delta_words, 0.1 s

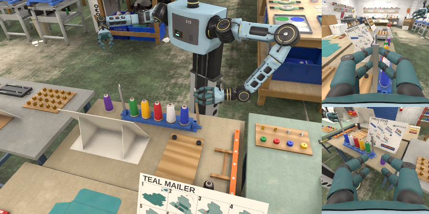R -405 626 1424, 23 40 -89, -97 0 -26, 28, tips 18 -22 131, 19 22 131, -19 22 131, -19 -22 131. L 134 700 910, -98 12 15, 15 0 99, 7, tips 19 12 130, 19 -11 130, -19 -11 130, -19 12 130. Base. Camera 968, -4 64 77, 100 7 0

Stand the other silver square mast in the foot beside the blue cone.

R right 0 close 1i500500500m500501500r500500500 L right 6 down 5 away 36 tipaway 1 cw 7 tipleft 5 close 7t500477488i500535476m500534476r500466477 B500500500
